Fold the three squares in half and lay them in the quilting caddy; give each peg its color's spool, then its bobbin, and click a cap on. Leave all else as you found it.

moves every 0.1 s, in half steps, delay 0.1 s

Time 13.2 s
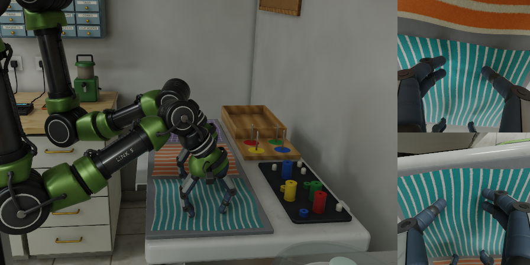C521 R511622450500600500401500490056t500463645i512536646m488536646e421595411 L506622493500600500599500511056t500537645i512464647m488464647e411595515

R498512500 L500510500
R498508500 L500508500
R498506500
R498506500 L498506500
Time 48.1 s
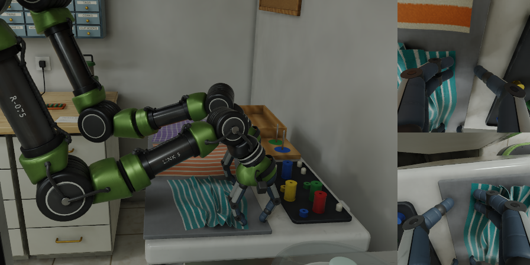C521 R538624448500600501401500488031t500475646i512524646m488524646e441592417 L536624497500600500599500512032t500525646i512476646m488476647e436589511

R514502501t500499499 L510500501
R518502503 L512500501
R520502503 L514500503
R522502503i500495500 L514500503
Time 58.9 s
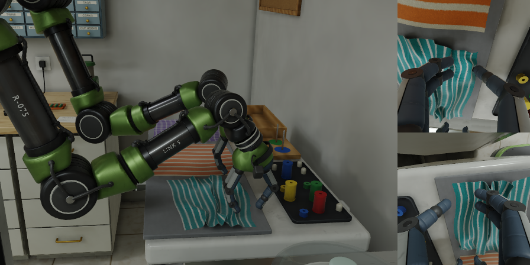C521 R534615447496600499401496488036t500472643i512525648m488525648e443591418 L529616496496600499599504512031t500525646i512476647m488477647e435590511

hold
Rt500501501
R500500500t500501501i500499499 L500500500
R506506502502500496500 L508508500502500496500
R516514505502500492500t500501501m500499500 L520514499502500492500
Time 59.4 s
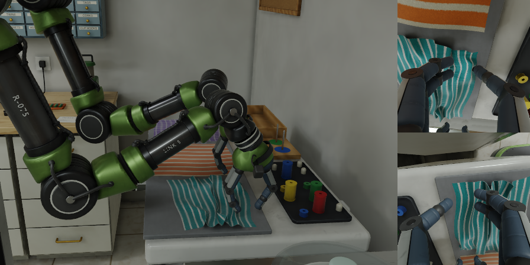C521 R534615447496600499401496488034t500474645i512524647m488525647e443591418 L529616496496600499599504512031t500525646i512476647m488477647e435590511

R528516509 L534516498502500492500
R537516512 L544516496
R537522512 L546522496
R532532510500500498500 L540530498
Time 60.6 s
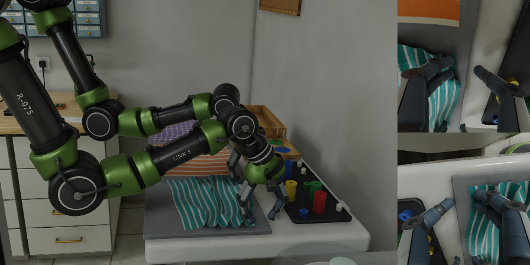C521 R543624450500600500401500488033t500475646i512524647m488525647e446590419 L540624496500600500599500512031t500525646i512476647m488476646e440588510

R518502499 L507502516
R518502499m500497499 L507502516
R518502499m500496499 L507502516
R514502499m500495499 L505502514
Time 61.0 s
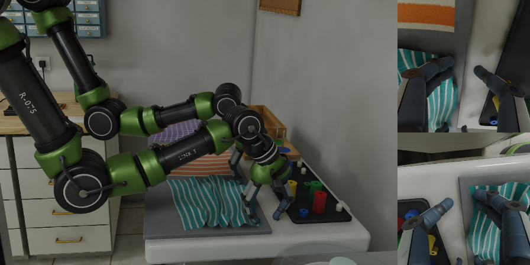C521 R546624450500600501401500488034t500475646i512526647m488525647e450589420 L541624498500600500599500512032t500525646i512476647m488474646e441587511

R510498499 L503498512
R504492500i500496499m500499500 L502494508
R502484500m500501500 L500484504m500503501
R498474500500500500500i500498500 L498474500
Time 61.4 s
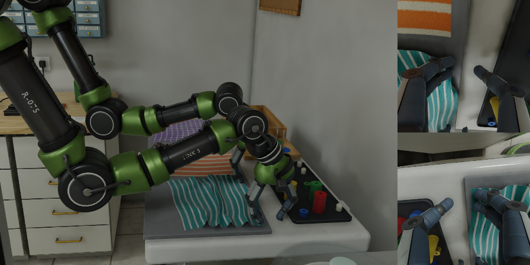C521 R548624449500600500401500488032t500475646i512524646m488523646e451588420 L542624500500600500599500512032t500525646i512476647m488475646e441587512

R492468500500500508500 L492466498500500508500m500501500
R486464497497500516500i500501501 L484464499499500518500
R474464497497500516500i500501500 L470464498
R460466494 L456466498499500512500
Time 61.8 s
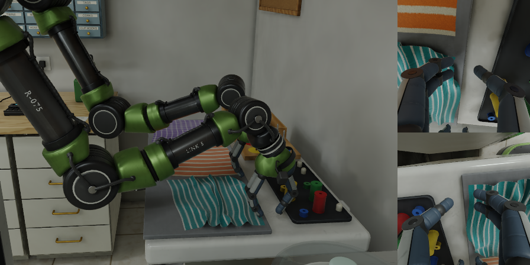C521 R547619449495600500401495488032t500475646i512524647m488524646e453587421 L541619500495600500599505512031t500525646i512476647m488477647e443586511

R446464493 L438464495
R432466492500500502500 L424464494
R422474490 L412474493500500500500
R416486489 L404488493
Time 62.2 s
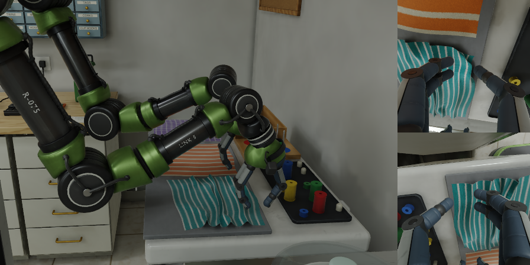C521 R538613448492600499401492488032t500475646i512524647m488524646e450588420 L531613499491600500599509512031t500525646i512476647m488476647e440588511

R410496489 L398496493
R407500487 L394500492
R405500487 L392500492
R405498487 L390500490
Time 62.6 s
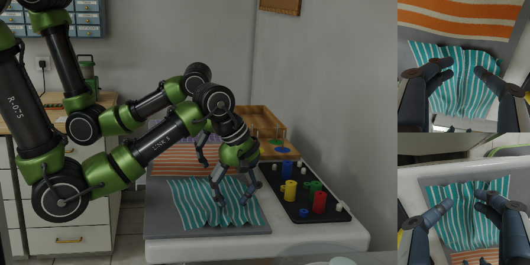C521 R523612446492600499401492488032t500475646i512524647m488524646e439592417 L514612498492600500599508512031t500525646i512476647m488476647e427592513

R406498489 L392498490
R408502489 L396500492
R414512489 L406512493
R422524490 L412524495
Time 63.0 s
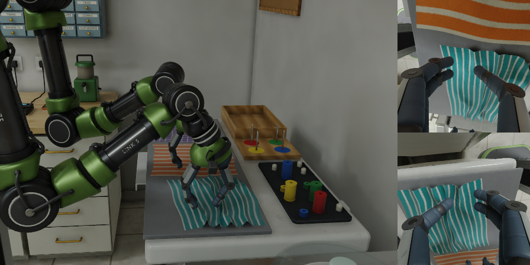C521 R508612444492600499401492488032t500475646i512524647m488524646e426595413 L497612496492600500599508512031t500525646i512476647m488476647e412595515

R432532490 L424534494
R442536491 L434536494
R456538494 L452538495
R470538496 L466538498
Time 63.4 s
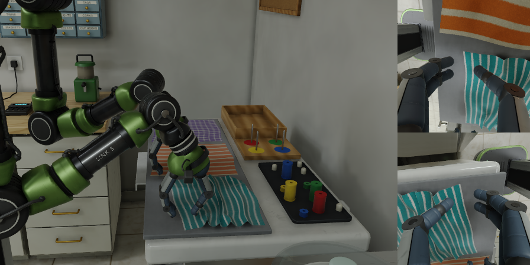C521 R497618442492600499401492488032t500475646i512524647m488524646e414596407 L484618495492600500599508512031t500525646i512476647m488476647e398595520

R484532499 L482532499
R492526500 L490526499
R496518500 L496518500
hold
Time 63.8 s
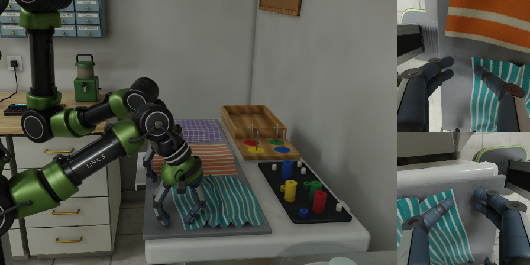C521 R494623442491600499401491488032t500475646i512524647m488524646e409595405 L481623495491600500599509512031t500525646i512476647m488476647e393595522

R492504500 L496504500
R486504499 L492504500
R482504497 L488504499
R476504497 L484504501
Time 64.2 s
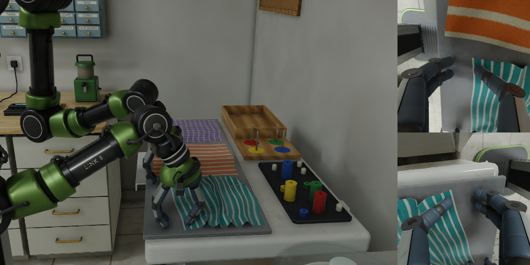C521 R493624442492600499401492488034t500473646i512524647m488524646e408595404 L481624495492600500599508512032t500525646i512476647m488476647e392595522

R472504496t500503499 L482504501
R468504496t500505499 L480504501
R466504496 L478504501t500497499
R468504496t500505499 L476504501t500496499
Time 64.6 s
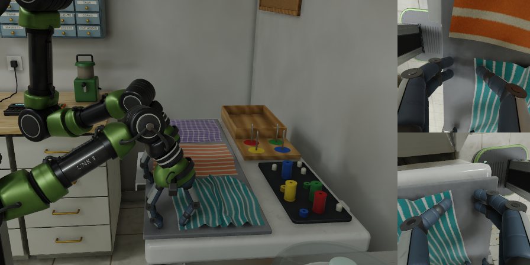C521 R489624442492600499401492488034t500473645i512524647m488524646e404594402 L479624495493600499599507512035t500528646i512476647m488476647e389594523

R466504496t500505500 L476504501t500495499
R466504496 L478504501
R466502496 L478502501t500495500
R466504496 L478502501
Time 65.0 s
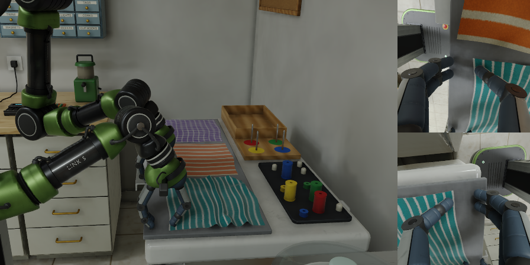C521 R485624441493600499401493488033t500474646i512524647m488524646e401594400 L476624495492600499599508512033t500526645i512476647m488476647e387594524

R466504496 L478502501
R468504496 L480504501
R468504496 L482504501t500497499
R472504496 L482504501
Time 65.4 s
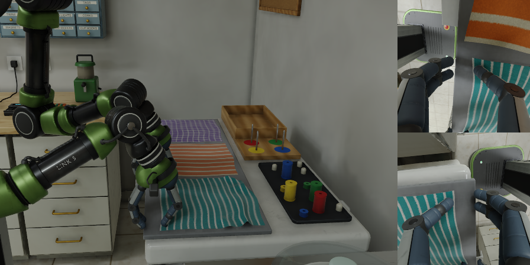C521 R480624441492600499401492488032t500475646i512524647m488524646e397593397 L473624495492600499599508512031t500525646i512476647m488476647e385593526

R474504497 L482504501
R478504497 L484502501
R482500497 L490498501
R488496497 L494494502t500499500
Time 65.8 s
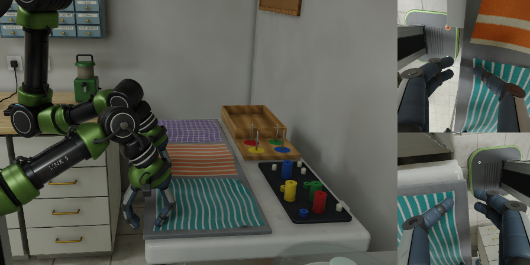C521 R477624440492600499401492488032t500475646i512524647m488524646e394592395 L471624495492600500599508512030t500524645i512476647m488476647e383593527

R494486498t500503499 L496484500
R498478500 L498478500t500501501
R500480500t500498500 L498480500t500502501
hold
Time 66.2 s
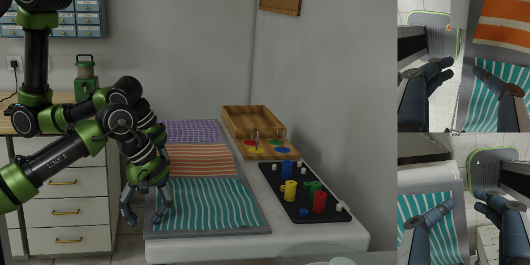C521 R476621440492600499401492488029t500478645i512524647m488524646e394592394 L470622495492600500599508512030t500523645i512476647m488476647e383593527

hold
Rt500498500
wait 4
R500500500 L502500500
hold
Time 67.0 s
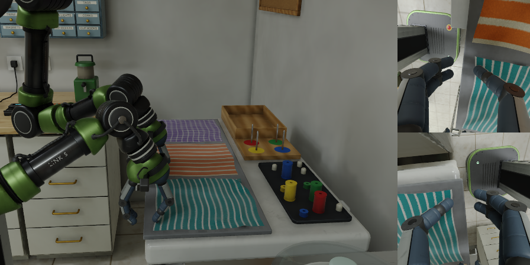C521 R476621440491600499401491488032t500475645i512524647m488524646e395592395 L470621495491600500599509512031t500524646i512476647m488476647e384593527

hold
hold
hold
R506494502t500497500i500503500m500503500 L506494498t500502500i500498500m500498500
R516488505t500495500i500505500m500505500 L516486497t500504500i500497500m500496500
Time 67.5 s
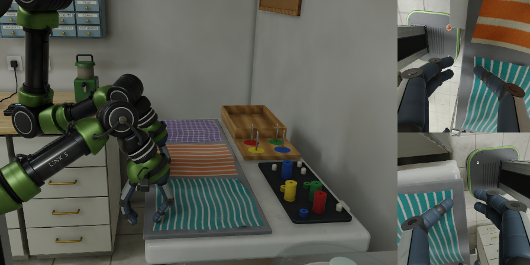C521 R476621440491600499401491488032t500475645i512524647m488524646e395592395 L471621495491600500599509512031t500525646i512476647m488476647e384593526

R534482508500500498500 L532482496500500498500t500504500i500496500m500496500
R548480511t500496500i500504500m500504500 L548482495
R563486515500500496500t500497500i500503500m500504500 L564486493500500496500t500504500i500496500m500496500
R573492518500500496500t500496500i500504500m500504500 L577490492500500496500
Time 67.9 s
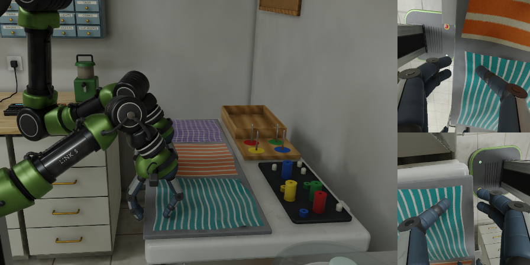C521 R482618441492600499401492488043t500469645i512529647m488529646e399593398 L477618495492600500599508512039t500529646i512472647m488472647e389594524

R583496520500500494500i500504500m500504500 L585496493500500494500t500505500i500495500m500495500
R585498521500500494500t500496500i500504500m500504500 L589498493500500494500i500497500m500497500
R585502521500500494500t500496500i500504500m500504500 L587502493500500494500t500505500i500495500m500495500
R581506520500500494500t500496500i500504500m500504500 L585504493500500494500
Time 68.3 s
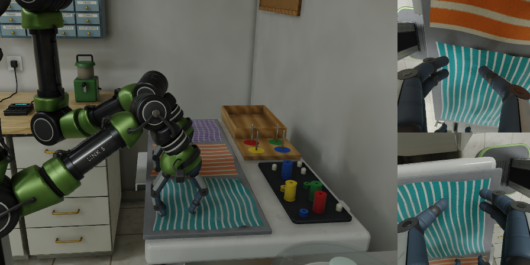C521 R496618445495600499401495488051t500466645i512533647m488533646e410595405 L491618493495600500599505512048t500533646i512468647m488468647e401596519

R575508518t500496500i500504500m500504500 L577508492t500505500i500495500m500495500
R565510516502500494500 L566510494500500496500i500496500m500496500
R549512513 L550512495500500496500
R534514510 L534514496
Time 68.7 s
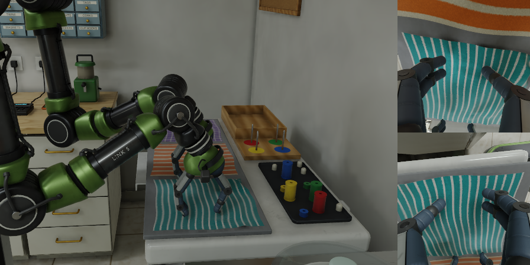C521 R510620448497600500401497488059t500461645i512537647m488537646e421595411 L505619492497600500599503512058t500538646i512463647m488463647e413595515

R518516505 L518518497
R506520502 L506520498
R500520500 L500520500
R498518500 L498518500
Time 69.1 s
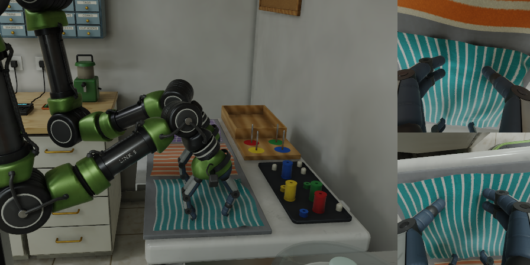C521 R512622449498600500401498488059t500461645i512537647m488538646e423595411 L507622492497600500599503512059t500539646i512463647m488463647e414595514

R498512500 L498514500
R498510500 L498510500
L498506500
R498506500 L498506500
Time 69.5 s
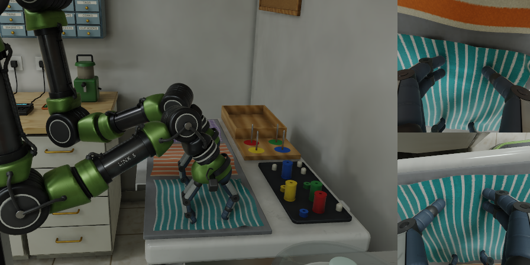C521 R512624449498600500401498488059t500461645i512537647m488538646e422595411 L507624492498600500599502512058t500538646i512463647m488463647e413595515

Lt500501500
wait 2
Lt500501500
Rt500500501
hold
Lt500501500
Rt500502500i500499500m500499500 Lt500499500i500501500m500501500
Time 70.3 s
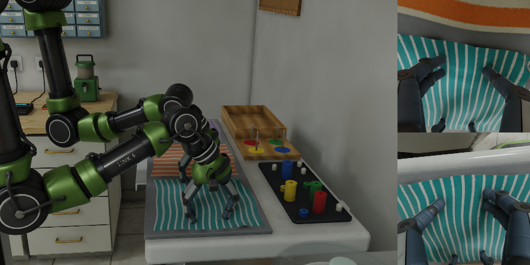C521 R512624449499600500401499488060t500461646i512538646m488538646e422595411 L508624492498600500599502512059t500539645i512462647m488463647e413595515

Rt500503500i500498500m500498500 Lt500495500i500504500m500504500
Rt500510498i500493499m500493499 Lt500489499i500508499m500508499
Rt500519496i500485498m500486498 Lt500478495i500517497m500517497
Rt500528492i500477496m500479496 Lt500469490i500525494m500525494
Rt500526491i500474494m500479495 L496504500t500474491i500523494m500522494
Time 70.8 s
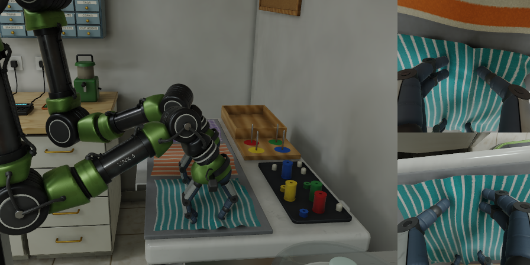C521 R512625449498600500401498488033t500478642i512531645m488526645e422595411 L507625492498600500599502512026t500519641i512475644m488477644e413595515

Rt500516495i500479496m500485497 Lt500487496i500515497m500513497
Rt500504500i500492499m500494499 Lt500500501i500503500m500503500
Rt500492506i500503503m500504503 Lt500510506i500495503m500495503
Rt500480508i500514505m500514505 Lt500520508i500485505m500485505
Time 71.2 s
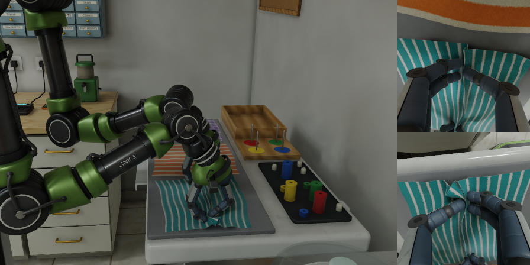C521 R512625449498600500401498488003t500492638i512512642m488513642e422595411 L507625492498600500599502512002t500508638i512489642m488488642e413595515

Rt500486506i500510504m500509504 Lt500515507i500490505m500490505
Rt500488503i500513503m500512503 Lt500513504i500488503m500489503
R498502500498500502500t500493502i500508502m500507502 Lt500509503i500493502m500494502
Rt500494502i500507502 Lt500509502
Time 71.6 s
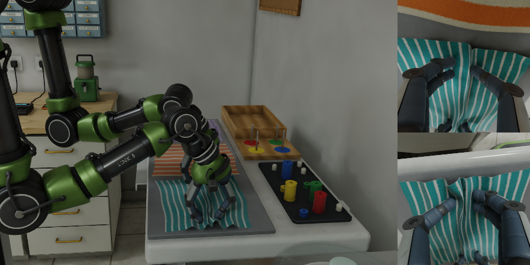C521 R512624449498600500401498488030t500476644i512523646m488523646e422595411 L507625492498600500599502512027t500521644i512477646m488477646e413595515

Rt500497502i500503502m500503502 L500504500500500502500t500506502i500498501m500498501
R498504498500500502500t500504499i500496499m500496499 Lt500499501i500502500m500502500
Rt500515495i500487496m500487496 Lt500491498i500508498m500508498
Rt500523491i500481494m500481494 Lt500485495i500513496m500514496
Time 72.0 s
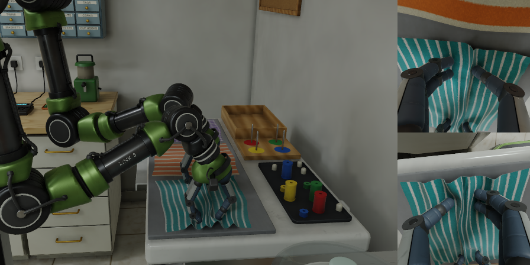C521 R512624449498600500401498488030t500477645i512524647m488523647e422595411 L507624492498600500599502512027t500521645i512477646m488477647e413595515

R498504500t500518493i500485495m500485495
Rt500507498i500493498m500493498 Lt500493498i500506499m500506499
Rt500498503i500499501m500499501 Lt500501502i500501501m500500501
Rt500495504i500502502m500502502 Lt500505503i500498502m500497502
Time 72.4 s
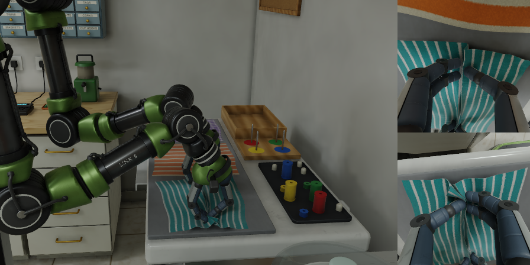C521 R512625449497600500401497488000t500494639i512510642m488510642e422595411 L507625492497600500599503512003t500509641i512488643m488489643e413595515

Rt500494504i500503503m500503503 Lt500505503i500497502
Rt500495503 Lm500497502
Rt500490504i500507503m500508503 Lt500504502
Rt500485503i500513502m500514502
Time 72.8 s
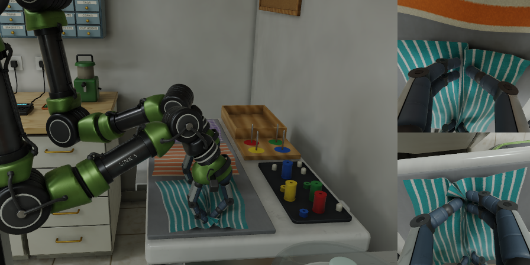C521 R512625449497600500401497488005t500489643i512511645m488511645e422595411 L507625492497600500599503512008t500512643i512487645m488487645e413595515

Rt500483503i500515502m500515502 Li500498501
Rt500484502i500513501m500513501 Lt500503502m500498501
Rt500487502i500509501m500509501 Li500498501
Rt500489502m500504501 Lm500498501
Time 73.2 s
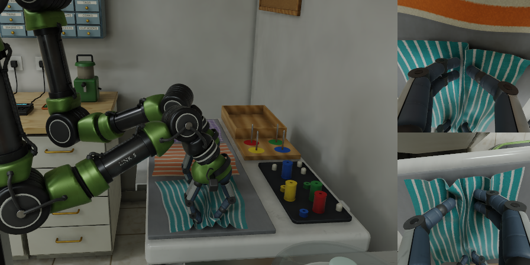C521 R512624449498600500401498488031t500477645i512525647m488525647e422595411 L507625492497600500599503512009t500512644i512486645m488486645e413595515

Ri500501501m500500501
Ri500499500m500498500 Li500499501
Rt500494501i500497500m500497500
Ri500497500m500497500
Rt500496502i500496500m500497500
R500504500t500497502i500496500m500496500 L498500500500500498500t500506502i500496501m500497501
R500502500i500495499m500496499 L498496500500500494500t500510502i500493501m500493501
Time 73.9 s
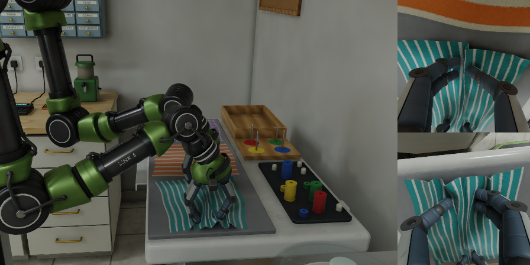C521 R512624449498600500401498488035t500473645i512526647m488525647e422595411 L507625492497600500599503512009t500512644i512486646m488486646e413595515

R500500500t500498501i500498499m500498499 L498492500501500490500t500512502i500490501m500491501
R498500500t500498501i500499500 L498490500501500488500t500512501i500492500m500492500
R498498500t500499501m500501500 L496490500
Lt500502500
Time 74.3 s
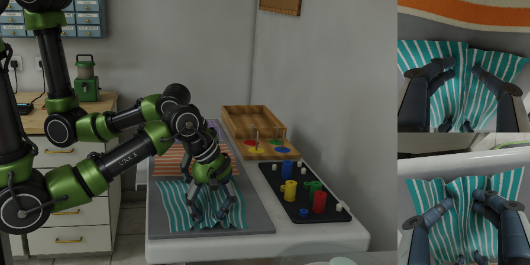C521 R512624449498600500401498488030t500474646i512521646m488521646e422595411 L507624492501600500599499512028t500523646i512478647m488478647e411595515

Rt500501500
hold
Rt500502499
R498498500t500502499 L498502500
Rt500502499 L498504502
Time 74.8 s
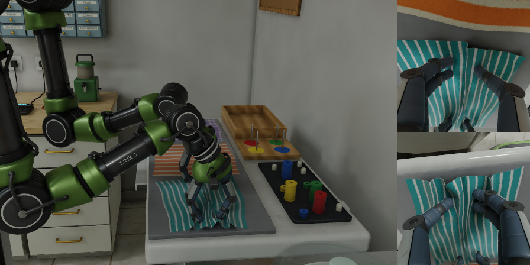C521 R512624449497600500401497488030t500474647i512522647m488522646e423595411 L507623492503600500599497512032t500525646i512476646m488476646e410595516

R498498500 L498506502
Rt500501500 L498506502
Rt500501500 L498504500
L498502500
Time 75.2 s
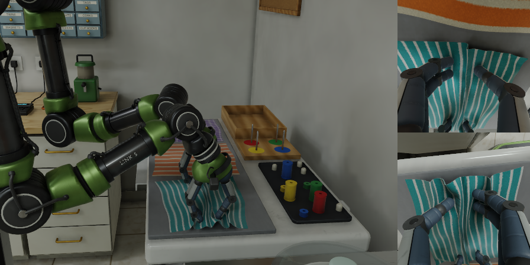C521 R512624449497600500401497488029t500476646i512522647m488522646e423595411 L507624492503600500599497512032t500525646i512476646m488476646e410595516

L500502500
L502502500
L506502500
L510502501
L514502501
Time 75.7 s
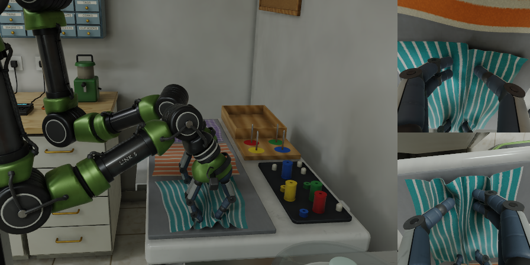C521 R512624449497600500401497488028t500477646i512522647m488522646e423595411 L508624492503600500599497512033t500525646i512475646m488475646e410595516

L516502501i500503501
L518502503i500505500
L520502503i500507500
L518504503i500510499
